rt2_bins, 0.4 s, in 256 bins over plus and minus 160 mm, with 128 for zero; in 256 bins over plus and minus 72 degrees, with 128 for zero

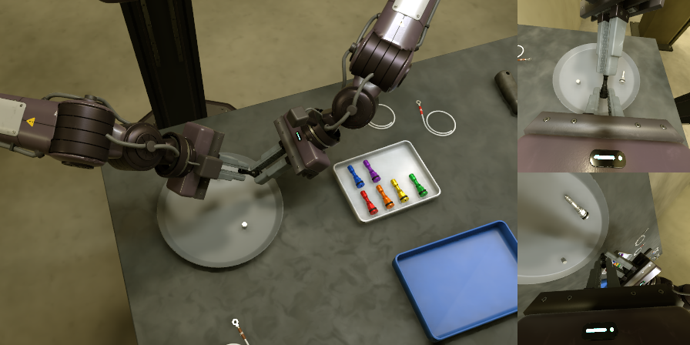R 445 36 98, 3 72 -69, -64 54 54, 9. L 446 76 68, -1 -76 -65, -100 1 0, 15. Base. Camera 837 -70 824, -45 17 -88, 32 95 1

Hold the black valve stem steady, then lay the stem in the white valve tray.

0 129 127 127 114 183 69 255 128 128 128 128 128 128 255 128 128 128
